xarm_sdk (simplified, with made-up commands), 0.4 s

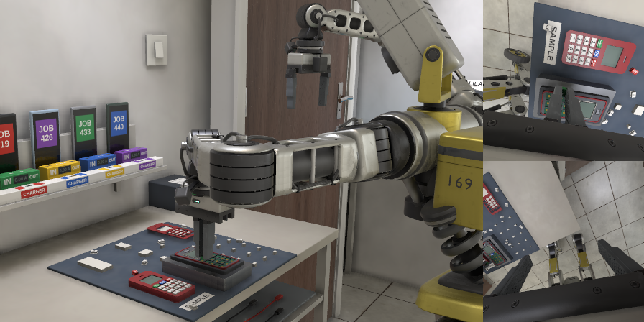R 401 -44 332, 0 0 -100, 0 -100 0, 110. L 291 378 75, 0 0 -100, 98 19 0, 7. Base. Camera -486 1020 466, 71 -67 -20, -68 -73 2
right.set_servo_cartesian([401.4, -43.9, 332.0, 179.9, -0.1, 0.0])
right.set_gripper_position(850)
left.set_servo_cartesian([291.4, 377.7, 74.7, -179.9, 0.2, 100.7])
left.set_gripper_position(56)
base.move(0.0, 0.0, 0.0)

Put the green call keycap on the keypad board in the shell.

right.set_servo_cartesian([401.3, -44.0, 332.1, 180.0, 0.0, 0.0])
left.set_servo_cartesian([320.5, 357.0, 65.8, -180.0, 0.2, 102.9])
left.set_gripper_position(37)
